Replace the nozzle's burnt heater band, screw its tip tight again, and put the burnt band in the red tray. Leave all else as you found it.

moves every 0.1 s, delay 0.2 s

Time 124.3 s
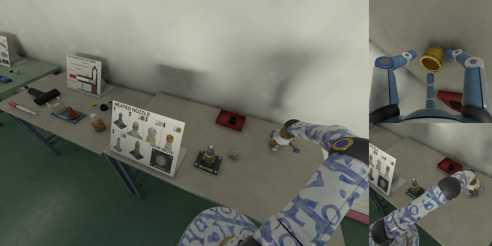C546 R637681388525589537403522512064t500460646i535520647m465520647e604580299

Rt500504500i496497500m505497500
Rt500504500i496498500m501500500
Rt500504500i495498500
Rt500504501i500501500m499501500
Rt500504501
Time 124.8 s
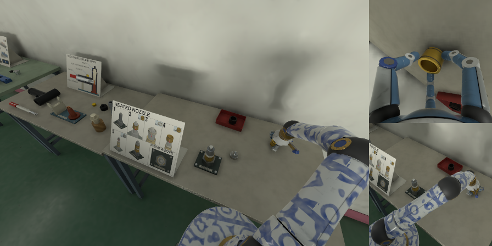C546 R637682388525589537403522512053t500466646i530517647m469518647e604580299

Rt500506498i491494497m510494497
Rt500518492i474485488m527484488
R500500500t500529485i462478476m539477476
R500498500t500532483i460478473m541477473
R500487500t500531484m540477475
R497476499500499500500t500530484i462479474
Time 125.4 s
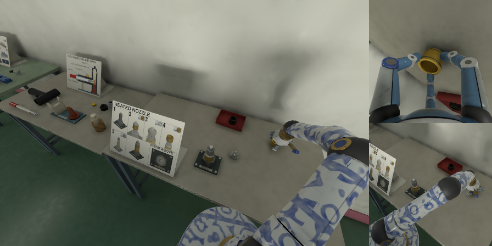C546 R637682388525589537403522512046t500471646i527515646m471517646e604580299

R484470495500496500500i462479475m538475475
R470470492499494500500i462480475
R462473490499493500500
R457475488499492500500
R456476487499491501500e487475482
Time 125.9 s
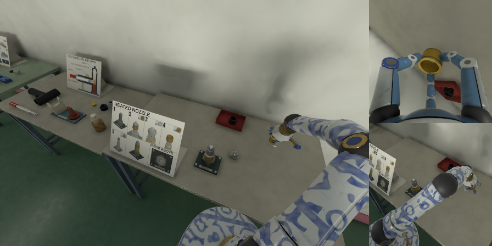C546 R628669385523589538403523506045t500471645i525515645m472517645e600571294

R455477487498491501500
R456477488498491501500
R455477488498490501500
R455477488498490501500
R455476487499491501500
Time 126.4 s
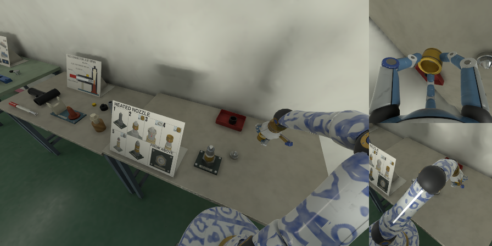C546 R604656378517590540403523489045t500472645i525515645m472517645e591556286

R455476488499491501500
R456477488498491501500
R456477488498491501500
R455477488499491501500
R454481487498490501500
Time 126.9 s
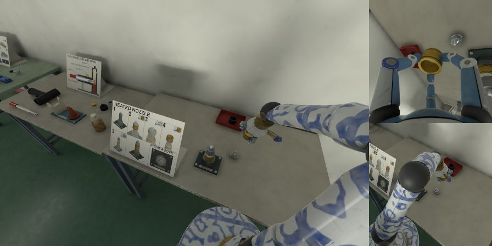C546 R579643371510591540406522473045t500472645i525515645m472517645e580545276

R452486487498490501500i462480475m538474475e488493489
R451493487499491502500e489495493
R451501486499490502500e487495497
R452507487498490501500e488497502
R456510488498492501500e490499506
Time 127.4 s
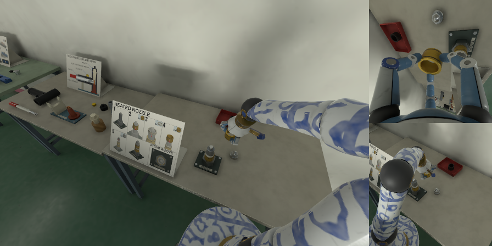C546 R553636363502592539412520456045t500471645i524515645m471516646e570539269

R465509491499494501500
R477506493499495501500
R488503497
R496501499
hold
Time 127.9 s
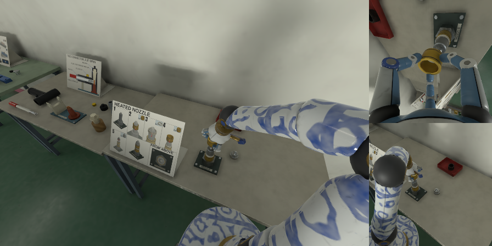C546 R534640358497593537419519445045t500471645i524516645m470516646e564538271

Ri464479476m540476475
hold
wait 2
R500508499496500500500
R501517497493500500500
R502519498495500500500i465478476m540476474
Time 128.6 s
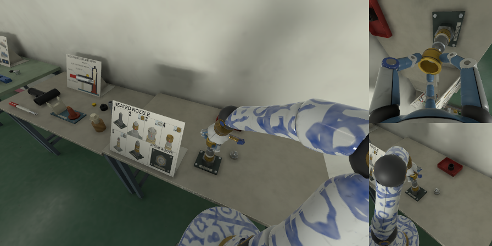C546 R534640358496593537418518445045t500472645i524516645m470516646e564538272

R501516499498500500500
R500512499
R500511500
R500514500
R500517500
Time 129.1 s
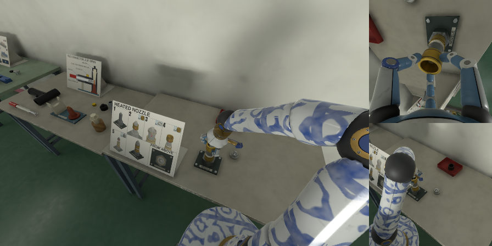C546 R534649356496595530419514444045t500471645i524515645m471516646e568542280

R500515500
R499511499
R499506499
hold
hold
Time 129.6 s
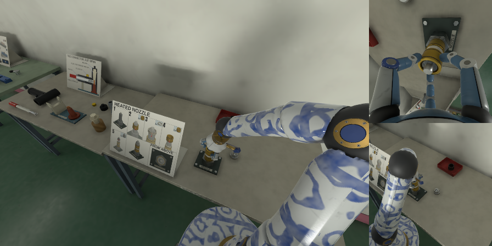C546 R534657357496595530419514444045t500471645i524515645m471516646e567544285

Rt500516494i480488491m523486490
Rt500500499i499500500m501500500
Rt500499500i501500500m499500500
Rt500499500i501501500m499501500
Rt500499500i501501500m499501500
Rt500498500i502501500m499501500
Rt500493500i507504500m496503500
Rt500493501i508504500
Ri505502500m498501500
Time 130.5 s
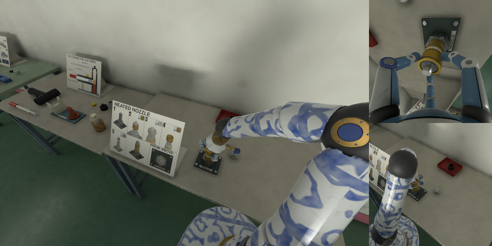C546 R534658356496595530419514444052t500468645i527517646m468518646e567544285

hold
Rm501500500
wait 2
R501487500t500496500i503502500m497502500
R501472500t500498500i502501500m499500500
R503464501499499500500
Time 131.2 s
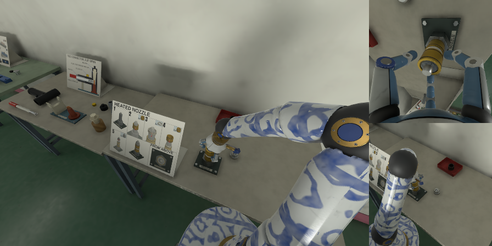C546 R534657356496595530419514444063t500461646i534520646m466520646e567544285

R507464502499497500500
R517481506497491498500
R528500508494486497500
R533511511493484497500
R533515510494484497500
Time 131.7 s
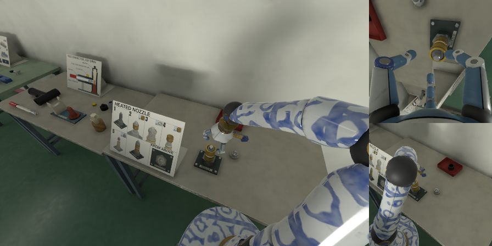C546 R540643358495596526425514436066t500459646i535521646m464520646e571541277

R530517509495484496500
R529520509494483496500
R527522508494483496500
R526524508494484496500
R525525508494484496500
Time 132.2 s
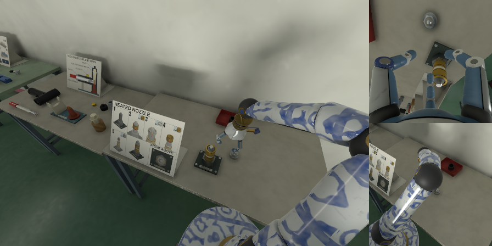C546 R557652363495599512450508414066t500459646i536521646m464520646e588554286

R524525507495484496500
R520521506496487496500
R516516505497490497500
R509509503498494498500e506512506
R503503501e503505502
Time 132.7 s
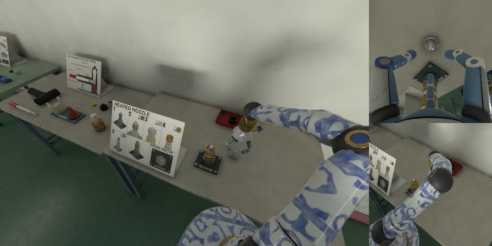C546 R569665367499600501477501403066t500459646i536521646m464520646e596567296

hold
hold
hold
hold
R500510500
R500521500
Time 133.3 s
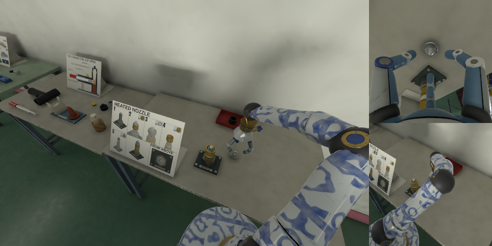C546 R571667367500600500481500402066t500459646i536521646m464520646e597570298

R500526500
R499527499t500502500i498499500m502499500
R499524499t500503500i496498500m505498500
R500519500t500513497i484491496m516491496
R500516500t500504500i497498500m503499500
